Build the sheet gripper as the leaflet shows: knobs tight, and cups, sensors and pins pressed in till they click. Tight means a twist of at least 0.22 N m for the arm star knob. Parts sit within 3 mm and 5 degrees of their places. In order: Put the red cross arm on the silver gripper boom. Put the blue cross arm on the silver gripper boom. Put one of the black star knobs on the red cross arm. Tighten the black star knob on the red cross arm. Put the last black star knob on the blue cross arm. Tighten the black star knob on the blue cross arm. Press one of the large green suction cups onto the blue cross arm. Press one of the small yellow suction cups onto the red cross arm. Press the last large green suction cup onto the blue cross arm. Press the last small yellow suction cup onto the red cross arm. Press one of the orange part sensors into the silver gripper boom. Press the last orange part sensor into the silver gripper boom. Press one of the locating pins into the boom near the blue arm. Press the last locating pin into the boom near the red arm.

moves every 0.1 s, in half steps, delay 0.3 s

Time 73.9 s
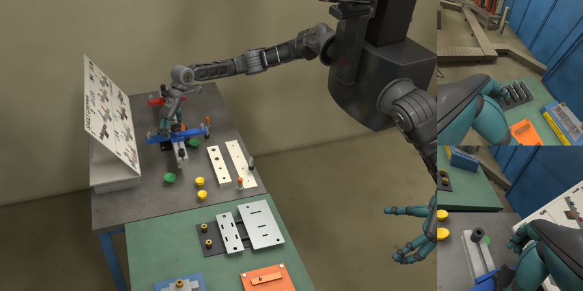C541 R450760567501600500442501419076t512497624i524588625m506588626r490541566e533726640 L600704397425563520505475597096t515512623i521394624m504394625r487393622e678741448

R449498502t499508501
R455500529t494508500
R475502551
R499504558t490498499
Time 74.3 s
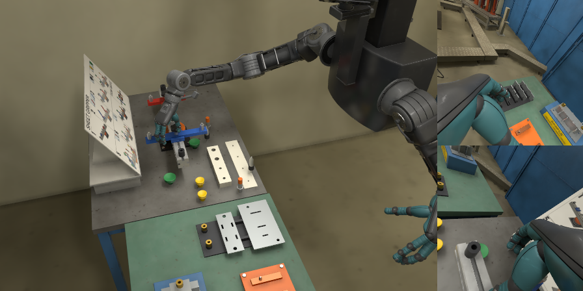C541 R443760560502600500442501419070t525503625i524588625m506588626r490541566e528725631 L600704396425563520505475597096t515512623i521394624m504394625r487393622e679741448

R528506549t491491500
R551506531t495486500
R558506501t500485500
R551506473t506488500e516506523
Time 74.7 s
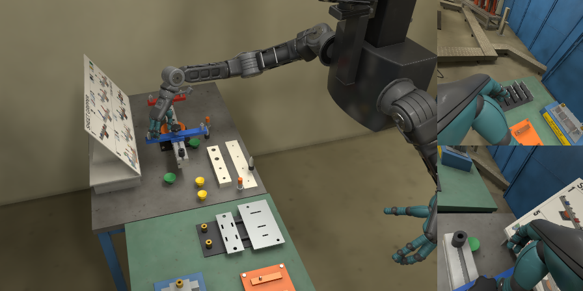C541 R441760570501600500441500419056t511517624i524588625m506588626r490541566e530724636 L599704397425563520505475597096t515512623i521394624m504394625r487393622e678741448

R526502453t508494500
R500502449t509499501
R475500455t506503500
R456500471t502507501
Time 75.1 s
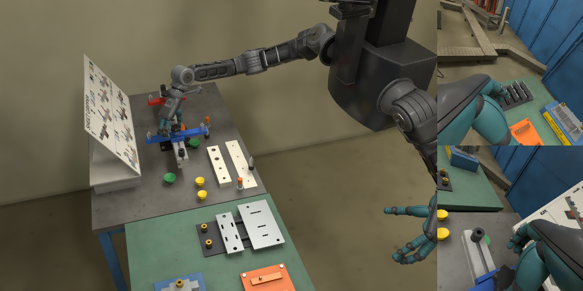C541 R450761567501600500442501419075t511498623i524588625m506588626r490541566e533726640 L600704397425563520505475597096t515512623i521394624m504394625r487393622e678741448

R451498501t498509501
R454498530t494508501
R475500551t491504500
R500502560t489498499
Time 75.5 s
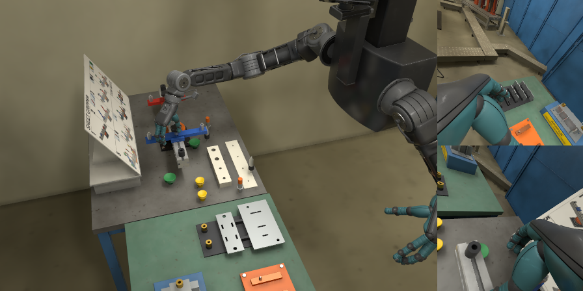C541 R443761560502600500442501419070t524503624i524588625m506588626r490541566e528725631 L600704396425563520505475597096t515512623i521394624m504394625r487393622e679741448

R528506551t491492499
R549508532t495486499
R555506499t501486500
R549504472t506489500
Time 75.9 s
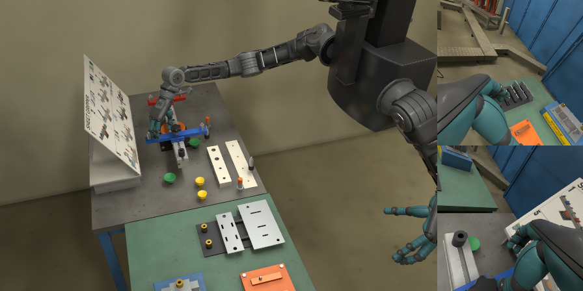C541 R441760570501600500441500419058t510515624i524588625m506588626r490541566e530724636 L600704397425563520505475597096t515512623i521394624m504394625r487393622e678741448

R526502453t508494501
R502502446t509499501
R475500457t507504501
R457500473t503507501
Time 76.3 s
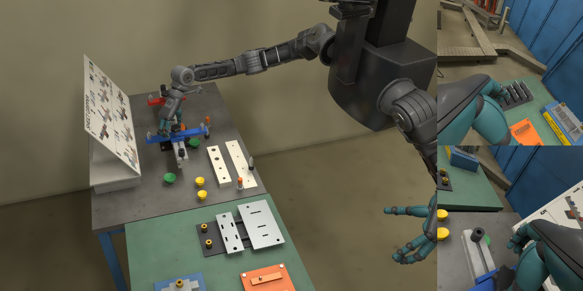C541 R450761567501600500442501419075t511498623i524588625m506588626r490541566e533726640 L600704397425563520505475597096t515512623i521394624m504394625r487393622e678741448

R449500502t499509500
R454498530t494509500
R475500551t492505500
R500502560t490498500
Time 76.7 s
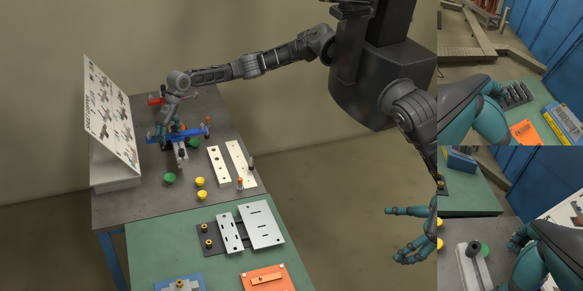C541 R443761560502600500442501419071t525502624i524588625m506588626r490541566e529725631 L600704396425563520505475597096t515512623i521394624m504394625r487393622e679741448

R528506551t491492500
R549508532t494485500
R558508501t500484500
R552506477t505488500
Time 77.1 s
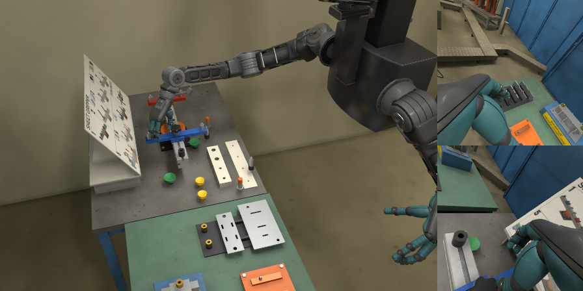C541 R441760570501600500441500419056t511518624i524588625m506588626r490541566e530724636 L599704396425563520505475597096t515512623i521394624m504394625r487393622e678741448

R537502483t508494500
R526500506t510498501
R510500526t509501501
R496500536t503505501
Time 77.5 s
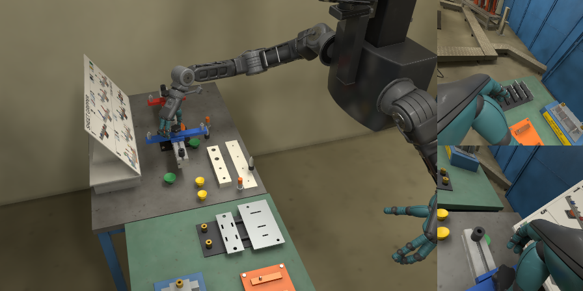C541 R450761569501600500442501419074t509499623i524588625m506588626r490541566e534726642 L600704397425563520505475597096t515512623i521394624m504394625r487393622e678741448

R492500527t500506500
hold
Rt499502500
hold
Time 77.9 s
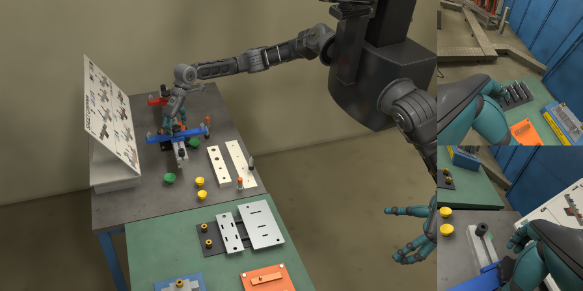C541 R451761575501600500442501419070t516503624i524588625m506588626r490541566e536726645 L600704397425563520505475597096t515512623i521394624m504394625r487393622e678741448

R500500500500498500500t499507500i500493500m500494499
R500498500500486500500t500513500i500487500m500488499
R500498500500474500500t500513500i500487500m500488500
R500498498500478500500t500511500i500488500m500488500
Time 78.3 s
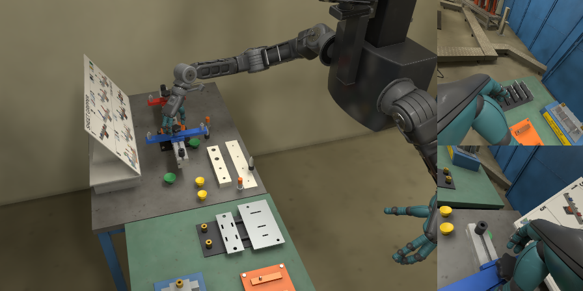C541 R451761575501600500442501419066t515506624i524587625m506587625r490541566e536726645 L600704397425563520505475597096t515512623i521394624m504394625r487393622e678741448

Rt500510500i500495500m500490500
Ri500495500m500495500
Rt500504499i499496499m500498499
Rt502520495i498488497m500490496r500500498
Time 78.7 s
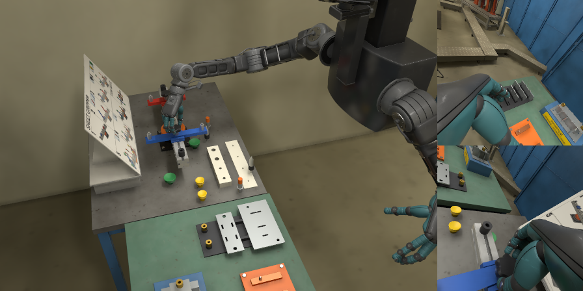C541 R451761574501600500453500412037t515520624i524572625m506572625r490541566e535725644 L600704397425563520505475597096t515512623i521394624m504394625r487393622e678741448

Rt504534488i497481495m500483493r500500497
Rt504539485i498479494m500481492
Rt505539484i498477493m499479492r500500497
R500500502500516500500r500500497
R500500500500546500500i497478493
R500500500500570500500t504532489i497481495m500482494r500500497
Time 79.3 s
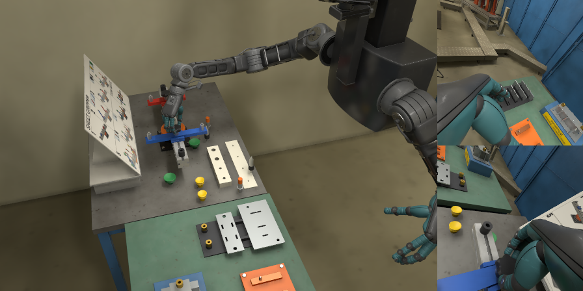C541 R451761574501600500453501412033t515523624i524571625m506571625r490541563e535725644 L600704397425563520505475597096t515512623i521394624m504394625r487393622e678741448

R500500500500578500500t505532489i497482495
R498500500500578500500t507529491i497484496m500484495r500501497
R498500500500580500500t509525493i498487497m499486495
R498500500500564500500t511521495i498490498m498487496r500501498e496510484
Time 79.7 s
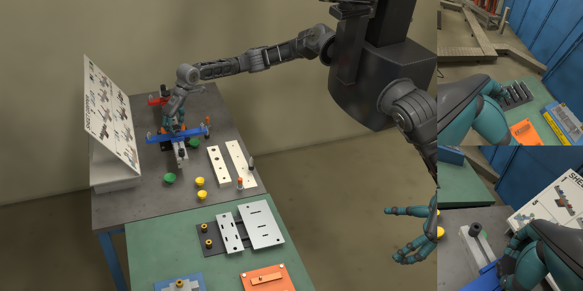C541 R451761574501600499421501438033t510523624i525569625m507572625r490541559e538727647 L600704397425563520505475597096t515512623i521394624m504394625r487393622e678741448

R499500502500534500500t513518496i498492498m498489497r500501499
Rt516516497i498494499m498489497r500501499
Rt516515497i499495498r500501499
R503500493t512518496i498492498m499490497
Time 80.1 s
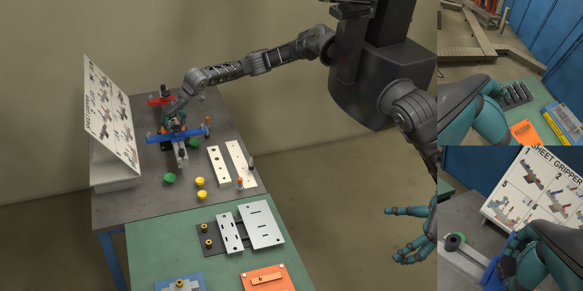C541 R450761574501600499403500475033t507522624i524568625m507573626r490542556e538729645 L600704397425563520505475597096t515512623i521394624m504394625r487393622e678741448

R503500493500516500500t511522494i498489497m499489496
R499500496500544500500t512527492i498487496m499487495
R497498497500566500500t512528491i498486496
R493498497500574500500t515528492i497484496m500489497
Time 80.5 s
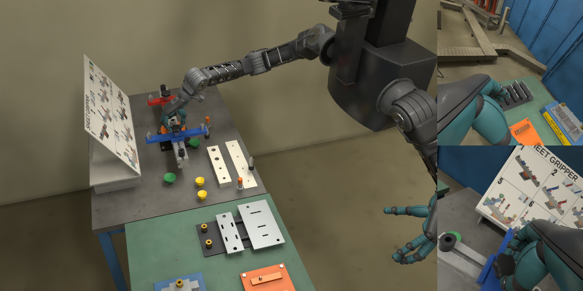C541 R450761576501600499402501479031t512523624i524569625m505569625r490543556e538729645 L600704397425563520505475597096t515512623i521394624m504394625r487393622e678741448

R493498497500560500500t518528492i496485496
R495498497500534500500t521527493i496487497
Rt520522495i496490498m500492498
Rt518516497i496492498m500493498
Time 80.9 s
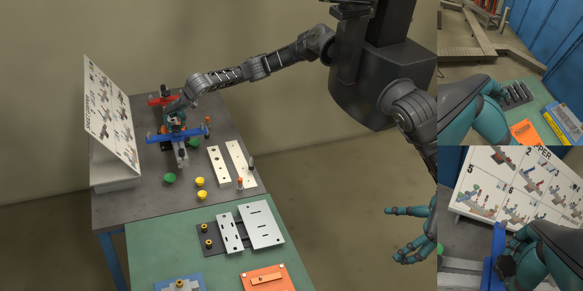C541 R450761575501600499403501522028t505523623i526566625m505566624r490543556e536732636 L600704397425563520505475597096t515512623i521394624m504394625r487393622e678741448

Rt516512499i496493499m500495499
Rt509506500i498497499m500497499
Rt500501500i501500500m500500499
Rt499499500i501503500m500502500
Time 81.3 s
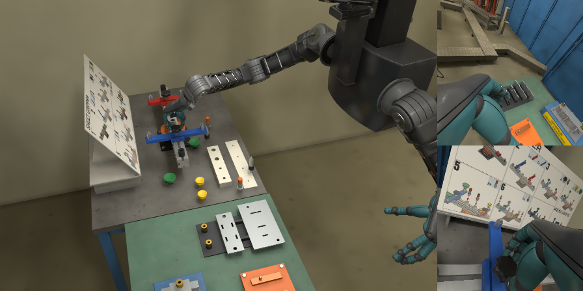C541 R450761575500600499403501526027t504523623i525565625m505566625r490543556e535732635 L600704397425563520505475597096t515512623i521394624m504394625r487393622e678741448

Rt500497499i500505500m500504500
Rt504492500i501513500m500511501r500499502
Rt510488500i500517499m501513500r500498506
Rt513490501i498511500r500498508
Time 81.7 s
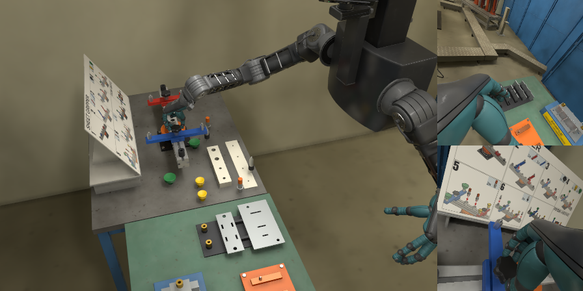C541 R449761575501600499404501527033t503520623i526568625m505568625r490543556e535732634 L600704397425563520505475597096t515512623i521394624m504394625r487393622e678741448

Rt510495501i497504500m501504500r500498506
R500500500t503502500i498499500r500499504
Rt500504500r500500503
hold
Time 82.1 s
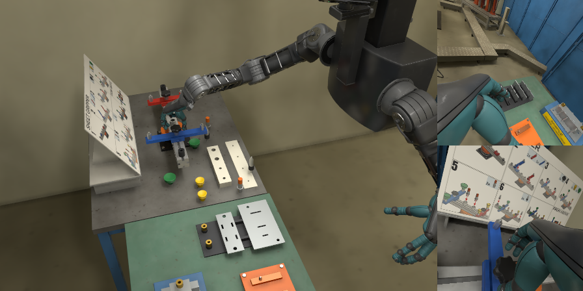C541 R449761575501600499404501528058t515509624i525582625m506581625r490540563e535732634 L600704397425563520505475597096t515512623i521394624m504394625r487393622e678741448

hold
R500482498t500495500i500506500m500506500
R500466490502496501500
R497462462509490502500
R496476429516484500500
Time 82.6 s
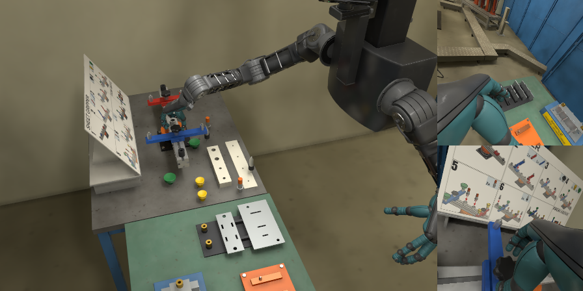C541 R450760575501600499404501528055t515512624i524582625m506582625r490540566e535732634 L600704397425563520505475597096t515512623i521394624m504394625r487393622e678741448

R498496398527476500500
R502514380533468500500
R503530374537464501500e473482404
R502542378537462501500
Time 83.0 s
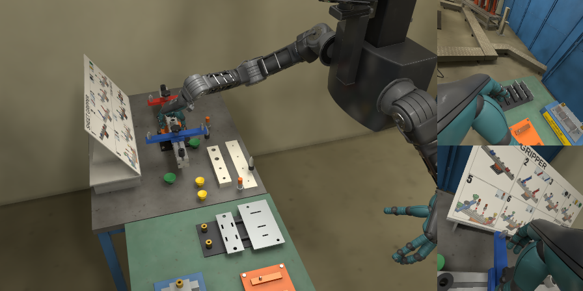C541 R449754562500599511401498517064t515507624i524587625m506587625r490540566e529730623 L600704397425563520505475597096t515512623i521394624m504394625r487393622e678741448

R501562391539460501500
R500582405537462501500
R500598432533466502500
R498602457527470502500
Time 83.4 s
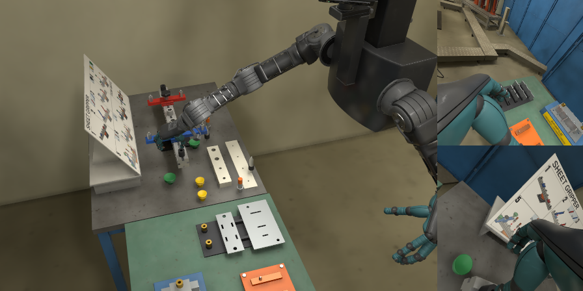C541 R449763538492593536401496489064t515507624i524587625m506587625r490540566e525726602 L600704397425563520505475597096t515512623i521394624m504394625r487393622e678741448

R495588487519478502500
R493562506511488502500
R495534512504494501500
hold
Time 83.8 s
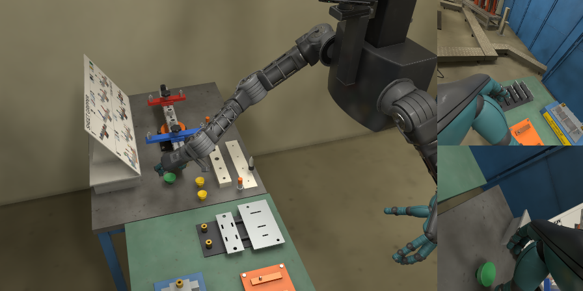C541 R449781529482583552405499468064t515507624i524587625m506587625r490540566e528728589 L600704397425563520505475597096t515512623i521394624m504394625r487393622e678741448

hold
hold
R494514510
R490528519
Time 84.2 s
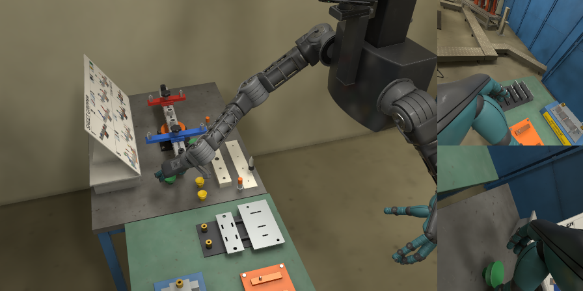C541 R448785530480582554406500465064t515507624i524587625m506587625r490540566e529729589 L600704397425563520505475597096t515512623i521394624m504394625r487393622e678741448

R490538527
R490538527
R491534523
R492528518
R496518509
